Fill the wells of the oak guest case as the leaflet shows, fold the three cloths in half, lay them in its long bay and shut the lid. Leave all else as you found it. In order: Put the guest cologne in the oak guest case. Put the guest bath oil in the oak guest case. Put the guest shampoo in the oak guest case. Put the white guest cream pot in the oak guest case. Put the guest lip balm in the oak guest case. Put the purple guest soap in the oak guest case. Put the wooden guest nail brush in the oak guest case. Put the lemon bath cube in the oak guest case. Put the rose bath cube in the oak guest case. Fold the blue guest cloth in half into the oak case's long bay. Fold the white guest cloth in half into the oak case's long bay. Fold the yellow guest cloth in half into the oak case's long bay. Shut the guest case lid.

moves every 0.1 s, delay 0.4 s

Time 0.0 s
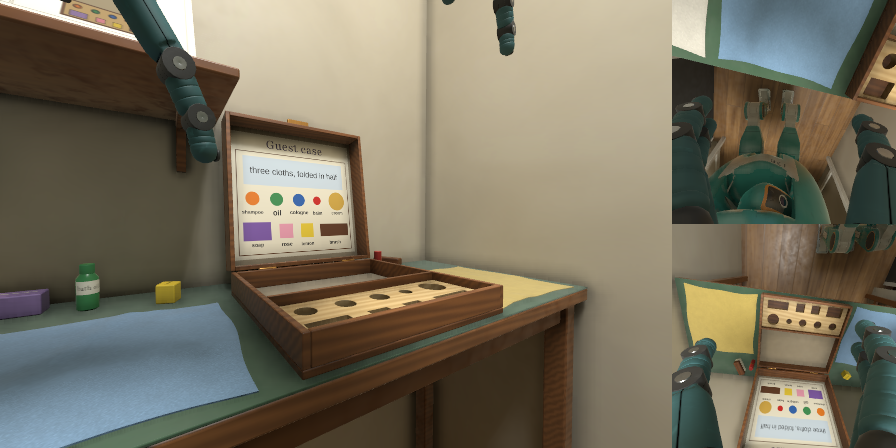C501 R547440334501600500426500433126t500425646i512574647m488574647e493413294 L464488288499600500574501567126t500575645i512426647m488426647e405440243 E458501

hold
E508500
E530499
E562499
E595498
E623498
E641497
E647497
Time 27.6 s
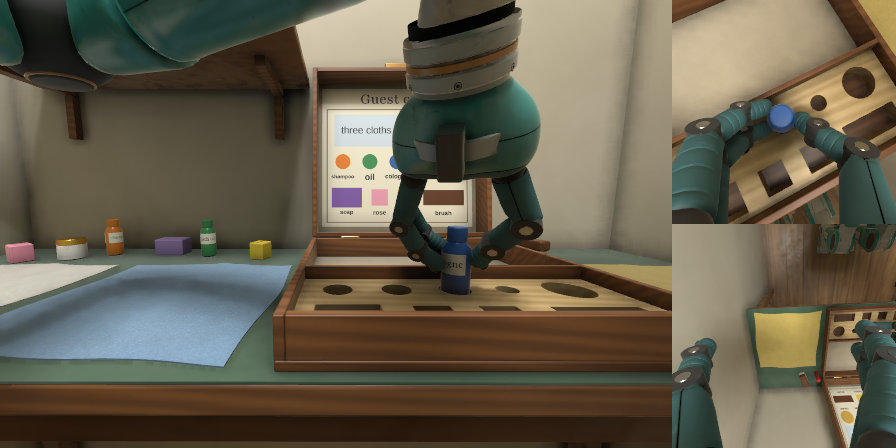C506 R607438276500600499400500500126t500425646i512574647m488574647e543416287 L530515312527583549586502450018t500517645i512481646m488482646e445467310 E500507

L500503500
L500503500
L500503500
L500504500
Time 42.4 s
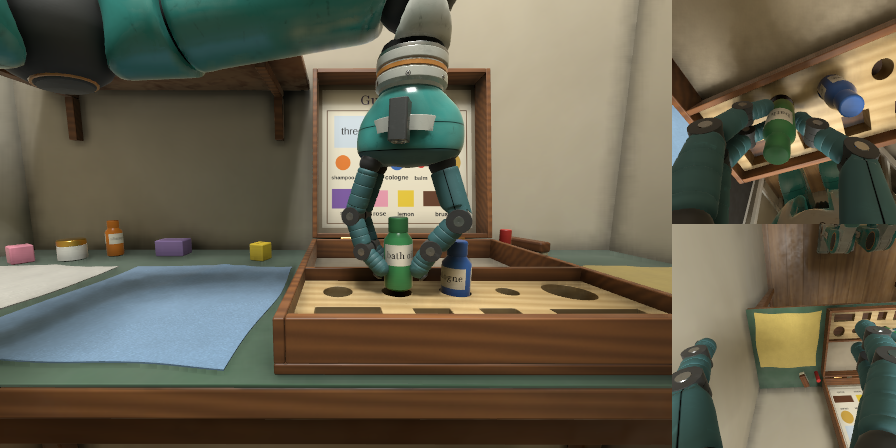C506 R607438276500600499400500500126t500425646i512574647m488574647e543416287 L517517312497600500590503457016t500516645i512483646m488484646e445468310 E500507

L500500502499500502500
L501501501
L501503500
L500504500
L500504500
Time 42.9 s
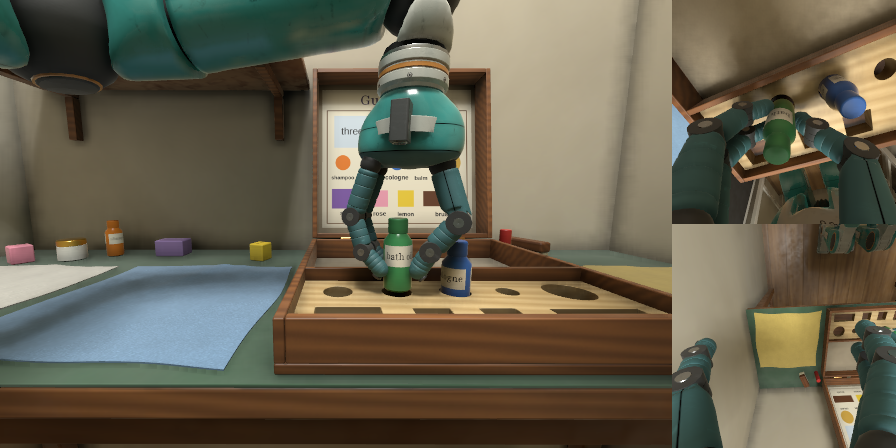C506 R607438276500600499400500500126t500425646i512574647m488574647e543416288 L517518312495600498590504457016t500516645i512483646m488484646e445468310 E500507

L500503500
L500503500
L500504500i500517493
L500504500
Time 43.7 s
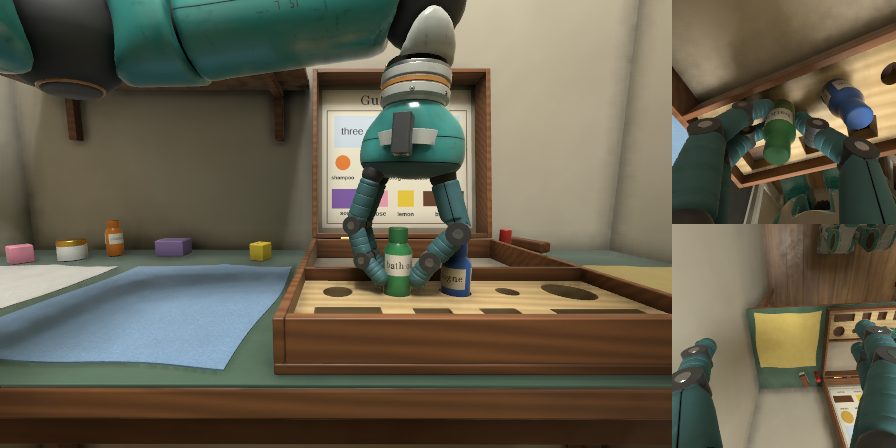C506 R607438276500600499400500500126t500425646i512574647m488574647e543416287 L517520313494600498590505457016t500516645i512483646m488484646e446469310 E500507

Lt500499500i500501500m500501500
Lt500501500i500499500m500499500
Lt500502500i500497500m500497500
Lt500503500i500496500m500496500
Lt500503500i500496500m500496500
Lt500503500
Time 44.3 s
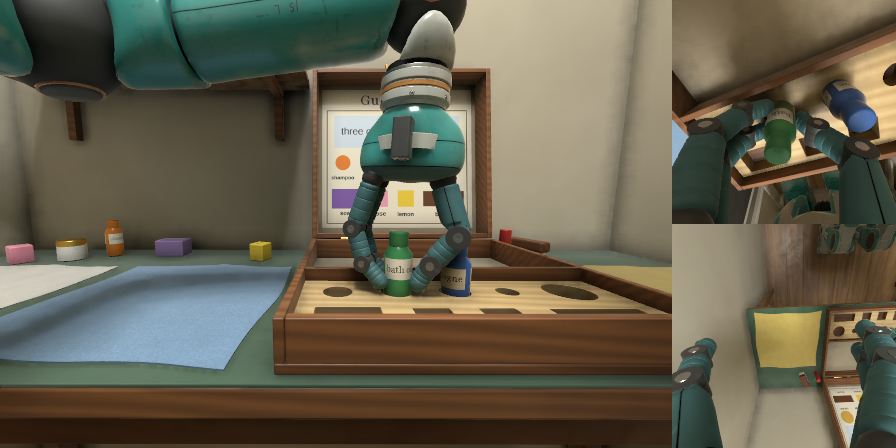C506 R607438276500600499400500500126t500425646i512574647m488574647e543416287 L517521313494600498590505457017t500517645i512483646m488484646e446469310 E500507

Lt500503500i500499500m500498500
hold
Lm500499500
Lt500501500
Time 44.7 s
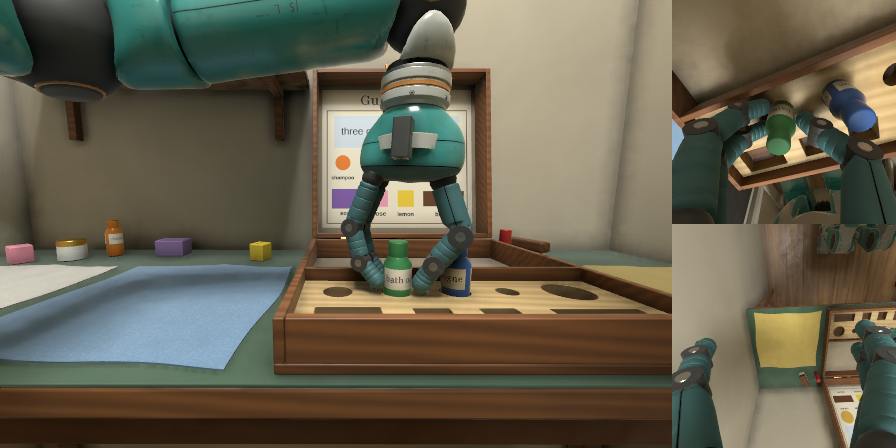C506 R607438276500600499400500500126t500425646i512574647m488574647e543416287 L517521313494600498590505457026t500521645i512478647m488479647e446469310 E500507

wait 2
L500492500
L500483500e501487500
L500474500e499472498
L499470500501499500500e499469497
L498475500504495499500
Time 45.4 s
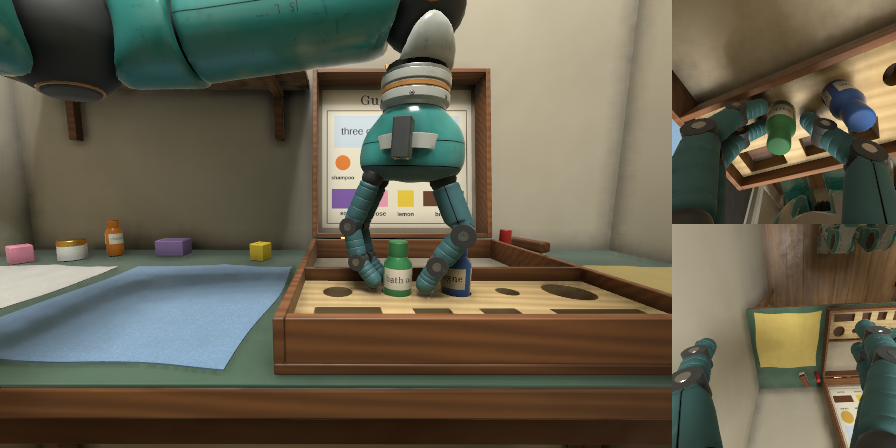C506 R607438276500600499400500500126t500425646i512574647m488574647e543416287 L517520313494600498590505457029t500524646i512477647m488477647e446469310 E500507

L495488499505492498500
L496494500504494498500
hold
hold
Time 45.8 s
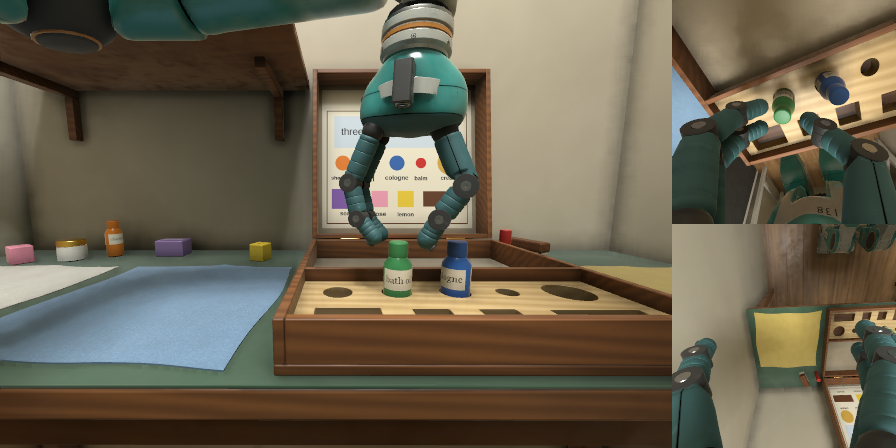C506 R607438276500600499400500500126t500425646i512574647m488574647e543416288 L516508313494600501592505460029t500524646i512477647m488477647e445458309 E500507

hold
L493498501504495499500t500506500i500494500m500494500
L485496502508491497500
L480496502509489496500
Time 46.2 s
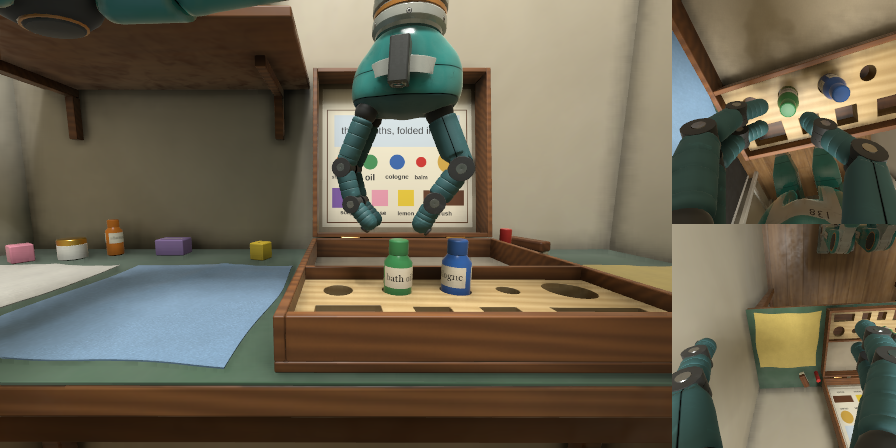C506 R607438276500600499400500500126t500425646i512574647m488574647e543416287 L516507313496600504594505465029t500524646i512477647m488477647e443457309 E500507

L477497502509488497500
L474498503509488497500
L473499504509489497500
L472499504509489497500
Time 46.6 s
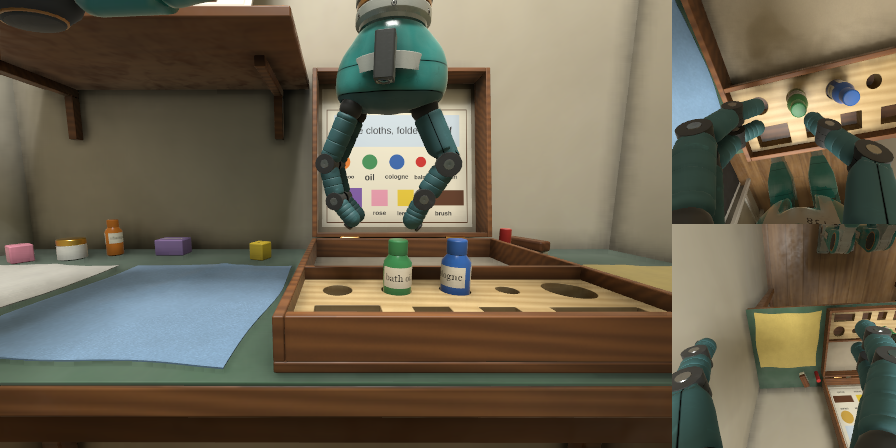C506 R607438276500600499400500500126t500425646i512574647m488574647e543416287 L510505314499599513597504476040t500529646i512472647m488472647e437455308 E500507

L472500505509488497500
L469501507509488499500
L465503509508488502500
L463504512507488502500e473497489
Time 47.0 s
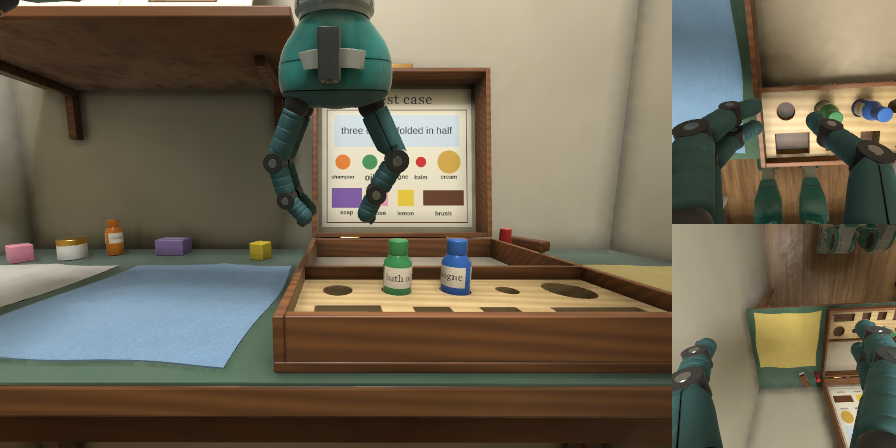C506 R607438276500600499400500500126t500425646i512574647m488574647e543416287 L500505315500597525600502491041t500530646i512472647m488472647e427454307 E500507

L462505514506489502500
L463506514506490502500
L463507515506490502500
L463507516505490502500
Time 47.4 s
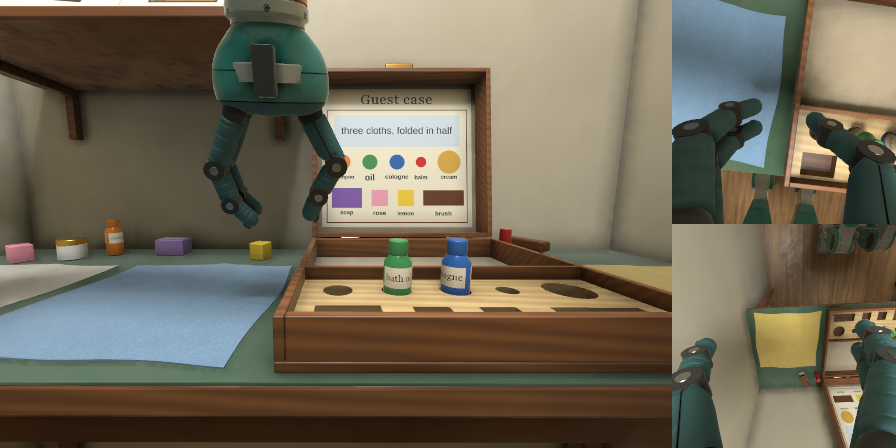C506 R607438276500600499400500500126t500425646i512574647m488574647e543416287 L486505319495593537600501510041t500530646i512472647m488472647e415454303 E500507

L464507516505491502500
L464507517506491502500
L464507518506491501500
L465507519506491501500e482500485
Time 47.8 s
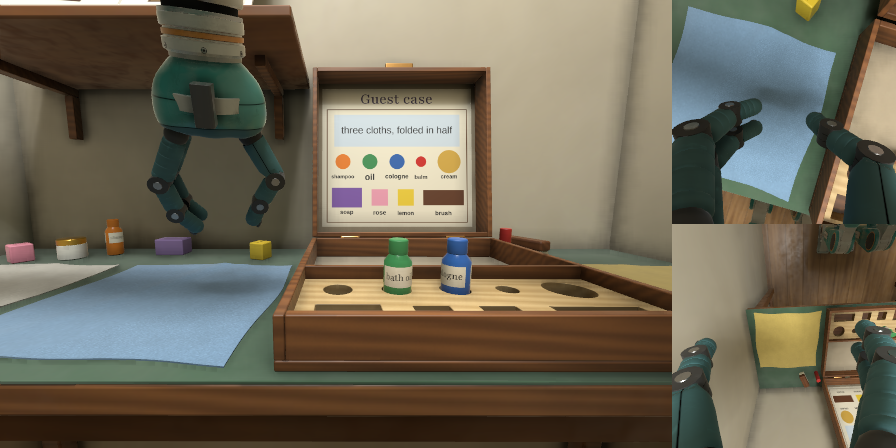C506 R607438276500600499400500500126t500425646i512574647m488574647e543416287 L470508326487589543597502525041t500530646i512472647m488472647e404454298 E500507

L466506519505490502500e483501487
L466505520504490501500e486503488
L465505521503491501500
L467504522502492501500
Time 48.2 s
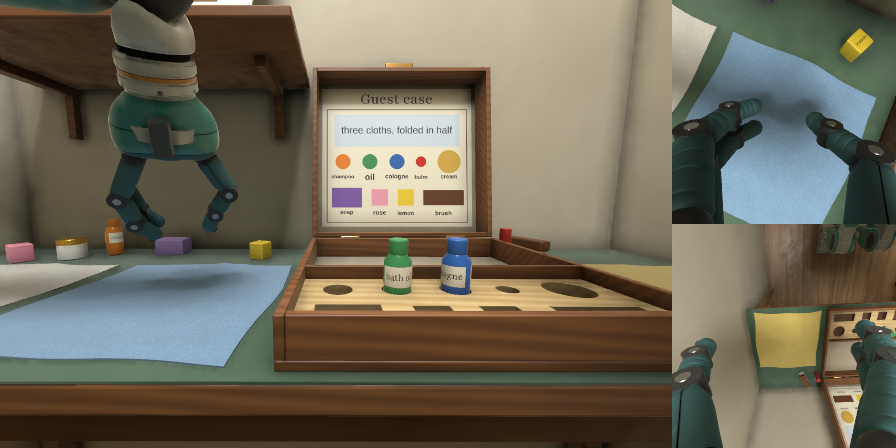C506 R607438276500600499400500500126t500425646i512574647m488574647e543416287 L452511334478585549592501540041t500530646i512472647m488472647e391456290 E500507

L468504524501492500500
L469505525500492500500
L469504526500492500500
L470504526500492500500
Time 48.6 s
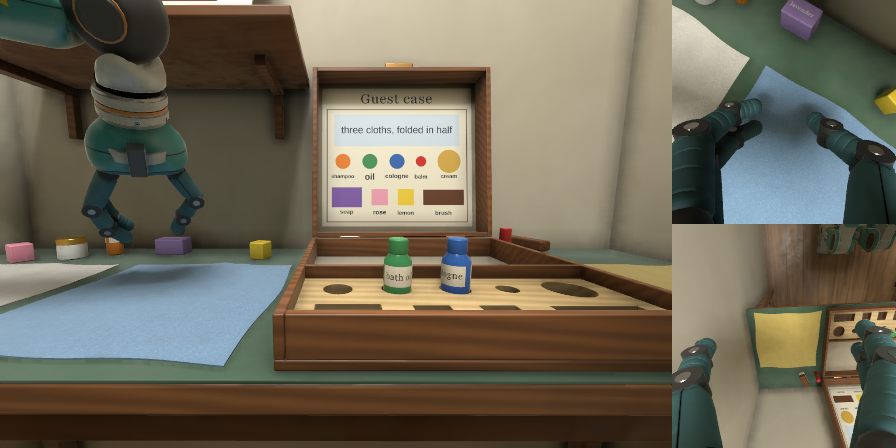C506 R607438276500600499400500500126t500425646i512574647m488574647e543415287 L438513342471582549586500551041t500530646i512472647m488472647e387457286 E500507

L469503527501492500500
L471504528501492500500
L471504528500492500500
L472504527500495500500e505502505
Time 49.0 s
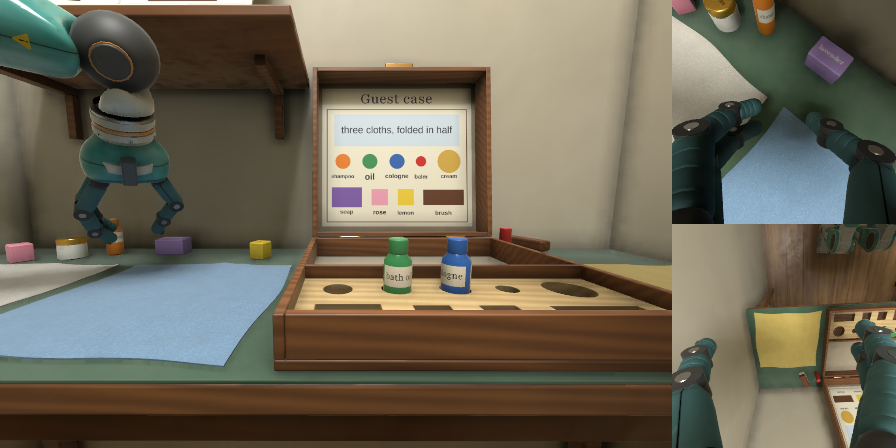C506 R607438276500600499400500500126t500425646i512574647m488574647e543415287 L425515353465582545579500561041t500530646i512472647m488472647e384459284 E500507

L474503525501497500500e504500504
L477503523501499500500
L481505520
L485506516
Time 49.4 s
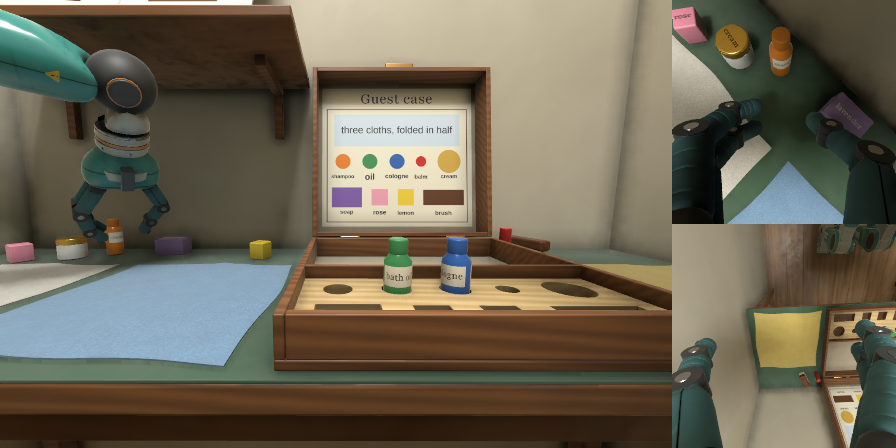C506 R607438276500600499400500500126t500425646i512574647m488574647e543415287 L412517365460582541572500570041t500530646i512472647m488472647e385461285 E500507

L488506512
L493504506
hold
hold
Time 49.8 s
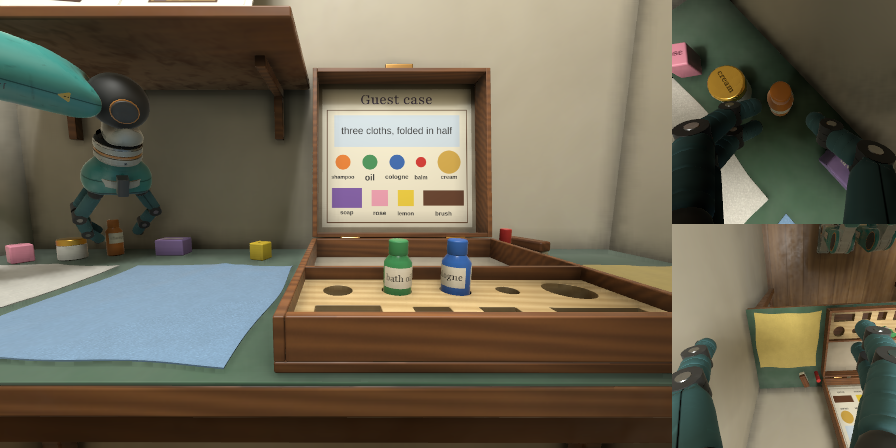C506 R607438276500600499400500500126t500425646i512574647m488574647e543416287 L402519375460582540571500571041t500530646i512472647m488472647e387462287 E500507

L500500501t500496500i500504500m500504500
L499500501t500495500i500505500m500505500
Lt500495500i500505500m500505500
Lt500495500i500505500m500505500
Lt500495500i500505500m500505500
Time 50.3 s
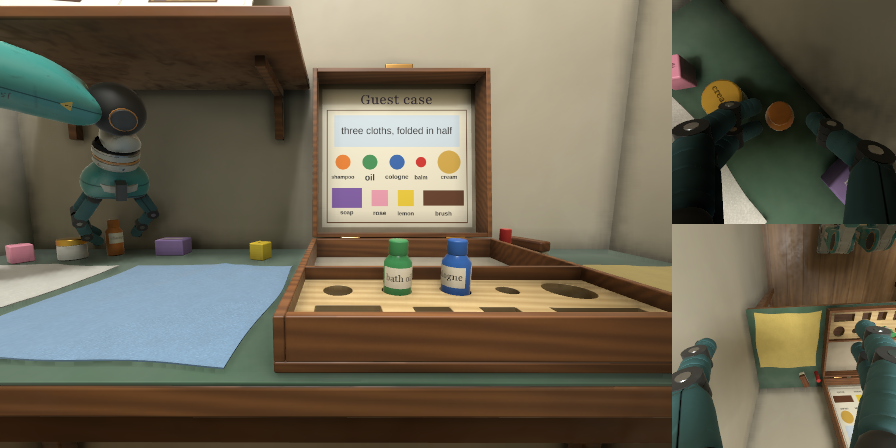C506 R607438276500600499400500500126t500425646i512574647m488574647e543416287 L400520377460582541571500570041t500530646i512472647m488472647e388463288 E500507

Lt500495500i500505500m500505500
Lt500495500i500505500m500505500
Lt500495500i500505500m500505500
Lt500499500i500506500m500506500
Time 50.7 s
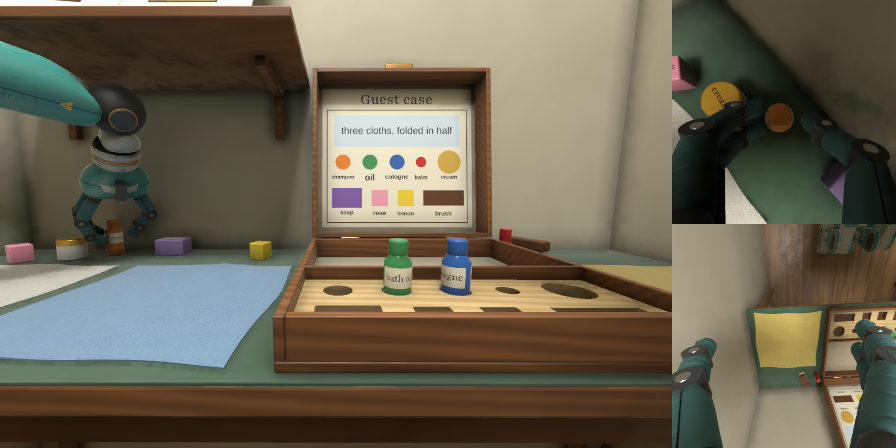C506 R607438276500600499400500500126t500425646i512574647m488574647e543416287 L399520377460582541571500570030t500524645i512477647m488477647e388464288 E500507

Lt500492497i500506498m500506498
Lt500483493i500512495m500512495
Lt500475488i500517492m500517492
hold
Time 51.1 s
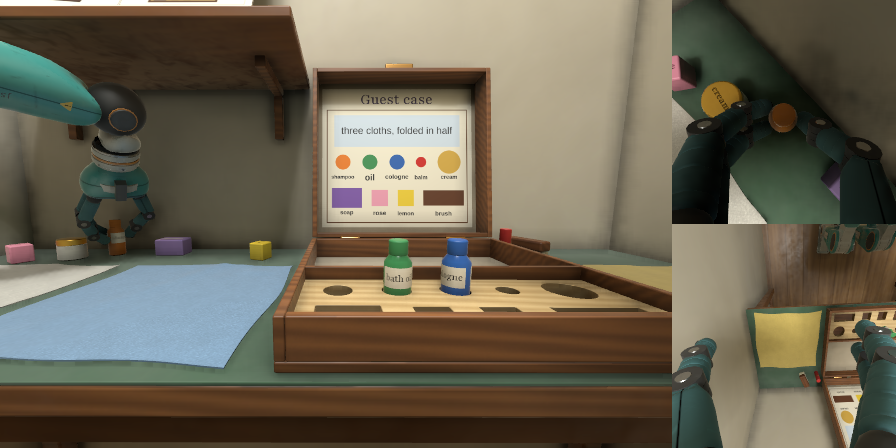C506 R607438276500600499400500500126t500425646i512574647m488574647e543416287 L399520377459582541571500570021t500519646i512482647m488482647e388464288 E500507

Li500518493m500518493
L500499500
L503494497
L507488492
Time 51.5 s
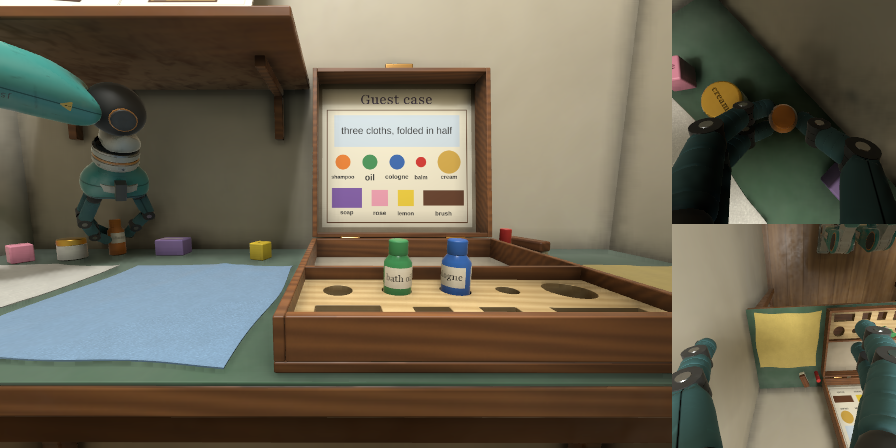C506 R607438276500600499400500500126t500425646i512574647m488574647e543416287 L399520377459582541571500571017t500518645i512483646m488483646e388464288 E500507

L513489484
L518493476
L522496471500501500500
L525497470499504500500
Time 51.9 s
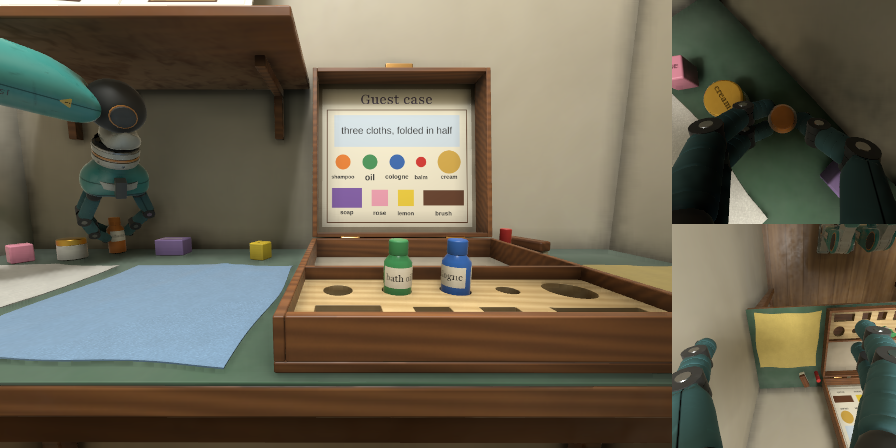C506 R607438276500600499400500500126t500425646i512574647m488574647e543416287 L400519376459582541571500571017t500517645i512483646m488483646e388463288 E500507

L527496469499507500500
L528496470500510500500
L528496471500512500500
L528496472499512500500
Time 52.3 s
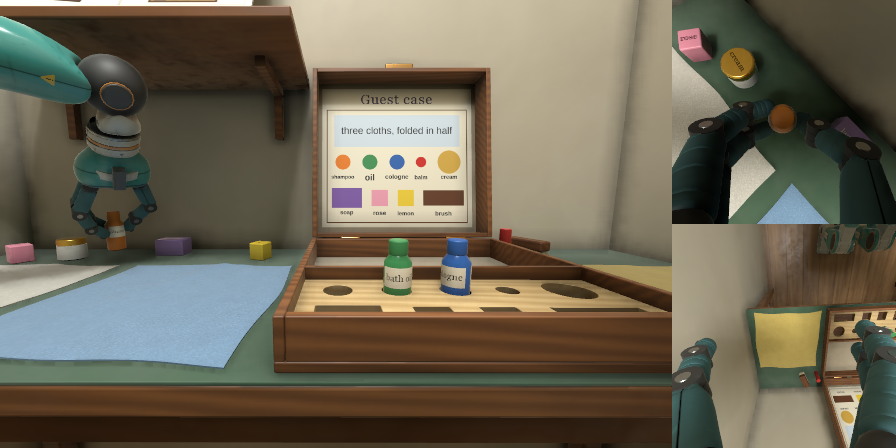C506 R607438276500600499400500500126t500425646i512574647m488574647e543416287 L408516366460582542572500569017t500517645i512483646m488483646e385461284 E500507

L530496472499512500500e496493494
L530496473500512500500e498493496
L531496474500513500500e501494499
L532496476499513500500
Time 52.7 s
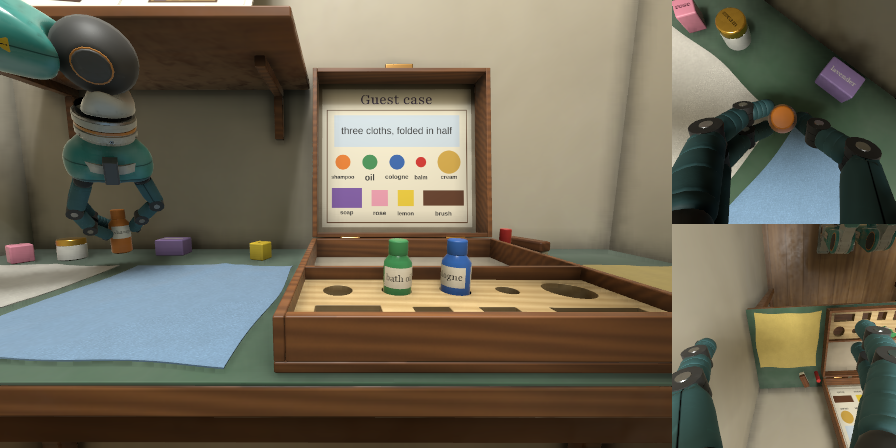C506 R607438276500600499400500500126t500425646i512574647m488574647e543416287 L421514353467582547582500557017t500517645i512483646m488483646e381459280 E500507

L532496478499514500500
L530495480500515500500
L530495482500515500500
L530495483500515500500
